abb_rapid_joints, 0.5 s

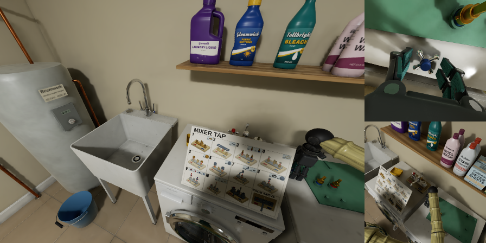R joints 110 100 67 115 -95 -89 -47, 491 -648 876, 0 0 -100, -89 46 0, 68. Torso joints 609. Base. Camera 138 -14 1477, 83 -9 -56, -11 -99 0
MoveAbsJ [109.8,100.2,67.3,115.3,-94.8,-88.8,-46.6], vmax, fine, tool0;
g_MoveTo 68.3;
Set_torso [609.3];
Set_base [0.0,0.0,0.0];

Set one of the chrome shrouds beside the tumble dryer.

MoveAbsJ [109.8,100.5,67.3,115.0,-94.8,-88.6,-47.0], vmax, fine, tool0;
